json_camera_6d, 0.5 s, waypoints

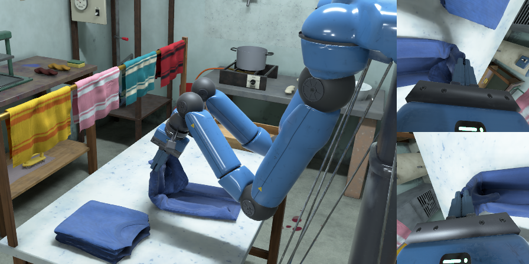R -86 42 1445, -45 77 45, 85 53 -4, 6. L -124 99 1311, -45 77 45, -85 -52 4, 4. Base. Camera 759, 5 -92 -39
{"right": {"position": [-0.086, 0.042, 1.445], "rotation": [0.265, -0.367, 0.892, 0.850, 0.525, -0.037], "gripper": 0.006}, "left": {"position": [-0.124, 0.099, 1.311], "rotation": [-0.265, 0.367, -0.892, -0.851, -0.523, 0.038], "gripper": 0.004}, "base": [0.000, 0.000, 0.000]}

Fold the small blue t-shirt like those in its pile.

{"right": {"position": [-0.047, 0.021, 1.426], "rotation": [0.264, -0.365, 0.893, 0.787, 0.617, 0.019], "gripper": 0.007}, "left": {"position": [-0.087, 0.079, 1.292], "rotation": [-0.267, 0.367, -0.891, -0.787, -0.617, -0.019], "gripper": 0.001}, "base": [0.000, 0.000, 0.001]}
